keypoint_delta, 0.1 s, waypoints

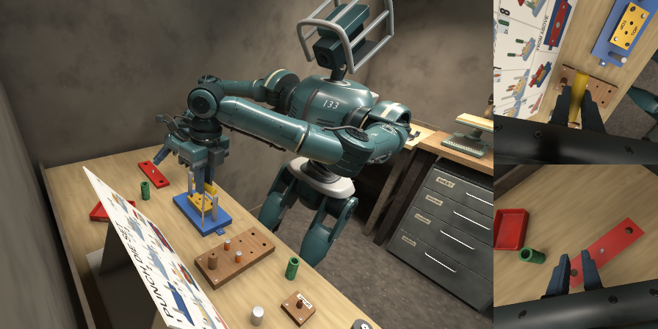R -275 495 819, -60 79 -16, -25 0 97, 18. L -61 362 501, 0 100 0, 64 0 77, 16. Base. Camera 594, 6 50 86, 99 -11 0

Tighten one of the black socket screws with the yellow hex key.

R501500500 L488504549487500490511500511 B500500500
